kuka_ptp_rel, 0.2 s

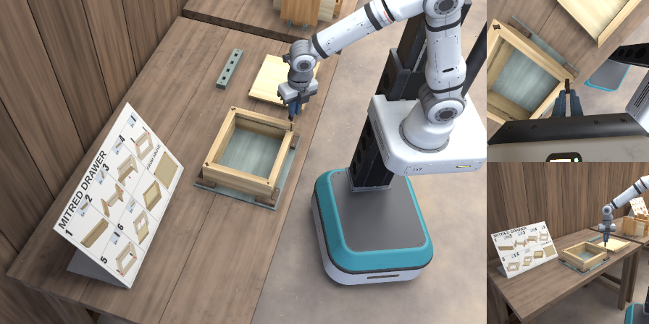R joints 94 14 115 0 51 65, 29 -443 159, 1 0 -100, -35 94 0, 8. Torso joints 440. Base. Camera 1033 -730 1303, -58 8 -81, 9 100 3

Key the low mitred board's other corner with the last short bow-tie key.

PTP_REL {A1 0.02, A2 0.00, A3 0.02, A4 0.09, A5 0.04, A6 -0.18}
GRIP(0.0)
